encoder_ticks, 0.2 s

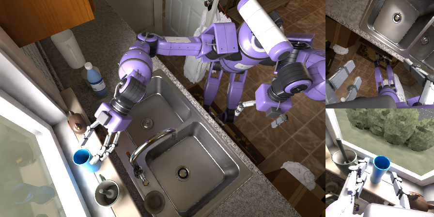R joints 94 98 -43 82 57 -64 43, 737 -603 493, 74 -45 -50, -50 -87 5, 72. L joints 148 53 -80 98 -58 98 -101, 487 -32 454, 0 0 -100, 0 -100 0, 128. Torso joints 391. Camera 868 -343 1108, -47 -7 -88, -18 98 1
3113,3166,1553,2977,2700,1322,2536,72,3731,2654,1143,3164,1390,3158,904,128,391

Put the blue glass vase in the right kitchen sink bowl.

3139,3138,1512,2921,2695,1357,2517,72,3731,2654,1143,3164,1390,3158,904,128,390
